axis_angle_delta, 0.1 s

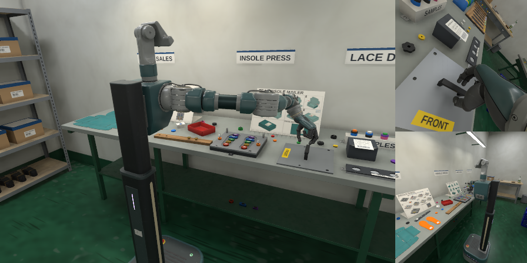R 469 -632 90, -5 5 -100, -5 -100 -5, 36, tips 15 21 124, 24 72 125, 6 72 125, -10 40 66, -21 39 59. Base. Camera -795 -733 603, 81 47 -35, 49 -87 -4

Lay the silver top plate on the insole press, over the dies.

position: -0.3 -0.9 -0.7; rotation: 0.03 -0.03 -1.00 3.4; thumb: 0.0 0.0 0.0; index: 0.0 0.0 0.0; middle: 0.0 0.0 0.0; ring: 0.0 0.0 0.0; little: 0.0 0.1 -0.1
base: 0.0 0.0 0.0
